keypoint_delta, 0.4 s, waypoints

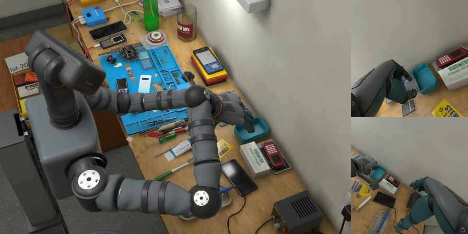R 131 1049 845, 0 100 0, 92 0 38, 96, tips 15 -12 123, 21 106 124, 4 106 125, -13 107 122, -28 104 102. L 191 1270 1073, 25 97 7, -87 25 -42, 13, tips 15 -28 125, 15 -67 126, 6 -44 67, -10 -41 60, -21 -40 54. Camera 2121, -1 76 65, 100 1 0

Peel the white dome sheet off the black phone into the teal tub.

R500500500 L547536493513497503491503493t501494499i501505499m500500500r500500500l500500500
